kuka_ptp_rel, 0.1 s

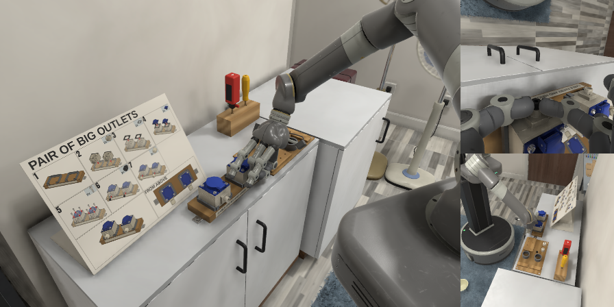R joints 32 72 39 84 -32 65 -137, 582 76 53, -30 49 -82, -41 71 57, 5, tips 0 -16 159, 30 96 176, 0 12 161, -30 95 176. Torso joints 779. Base. Camera -88 411 674, 76 -29 -58, -36 -93 -1

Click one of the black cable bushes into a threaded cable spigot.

PTP_REL {A1 0.58, A2 -0.29, A3 0.19, A4 0.84, A5 0.17, A6 -0.80, A7 0.01}
GRIP(0.0)
